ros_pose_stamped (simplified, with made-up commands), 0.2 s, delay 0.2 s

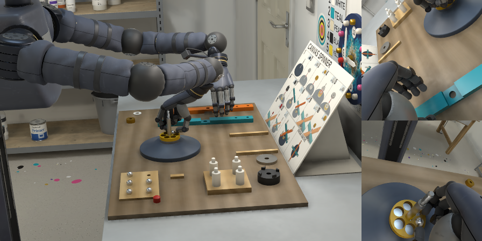R 455 -36 906, -9 -15 -98, -87 49 0, 11, tips 18 29 107, 17 65 108, 6 44 72, -10 41 63, -22 39 56. L 608 141 907, 4 0 -100, 4 100 0, 40, tips 15 -19 124, 21 -74 126, 4 -74 125, -12 -75 122, -27 -77 109. Base. Camera 409 -1687 1569, 4 93 -35, 100 -6 -4
right_pose: {position: {x: 0.4547, y: -0.0363, z: 0.9061}, orientation: {x: 0.501, y: -0.861, z: 0.043, w: 0.076}}
right_gripper: {position: 0.0105}
right_thumb: {thumb_x: 0.0176, thumb_y: 0.0287, thumb_z: 0.1065}
right_index: {index_x: 0.0174, index_y: 0.0649, index_z: 0.1081}
right_middle: {middle_x: 0.0064, middle_y: 0.0436, middle_z: 0.0721}
right_ring: {ring_x: -0.0103, ring_y: 0.0405, ring_z: 0.0630}
right_little: {little_x: -0.0219, little_y: 0.0392, little_z: 0.0559}
left_pose: {position: {x: 0.6077, y: 0.1411, z: 0.9072}, orientation: {x: 0.022, y: 1.000, z: 0.002, w: 0.021}}
left_gripper: {position: 0.0399}
left_thumb: {thumb_x: 0.0152, thumb_y: -0.0194, thumb_z: 0.1243}
left_index: {index_x: 0.0209, index_y: -0.0742, index_z: 0.1255}
left_middle: {middle_x: 0.0041, middle_y: -0.0743, middle_z: 0.1251}
left_ring: {ring_x: -0.0124, ring_y: -0.0752, ring_z: 0.1217}
left_little: {little_x: -0.0275, little_y: -0.0768, little_z: 0.1093}
base: {forward: 0.0000, left: 0.0000, turn_left: 0.000}

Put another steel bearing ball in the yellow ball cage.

right_pose: {position: {x: 0.4551, y: -0.0363, z: 0.9079}, orientation: {x: 0.501, y: -0.861, z: 0.043, w: 0.076}}
right_gripper: {position: 0.0104}
right_thumb: {thumb_x: 0.0176, thumb_y: 0.0288, thumb_z: 0.1064}
right_index: {index_x: 0.0173, index_y: 0.0649, index_z: 0.1080}
right_middle: {middle_x: 0.0064, middle_y: 0.0436, middle_z: 0.0741}
right_ring: {ring_x: -0.0103, ring_y: 0.0401, ring_z: 0.0658}
right_little: {little_x: -0.0211, little_y: 0.0389, little_z: 0.0582}
left_gripper: {position: 0.0401}
left_thumb: {thumb_x: 0.0153, thumb_y: -0.0190, thumb_z: 0.1243}
left_index: {index_x: 0.0209, index_y: -0.0748, index_z: 0.1257}
left_middle: {middle_x: 0.0041, middle_y: -0.0748, middle_z: 0.1252}
left_ring: {ring_x: -0.0124, ring_y: -0.0750, ring_z: 0.1217}
left_little: {little_x: -0.0274, little_y: -0.0766, little_z: 0.1093}
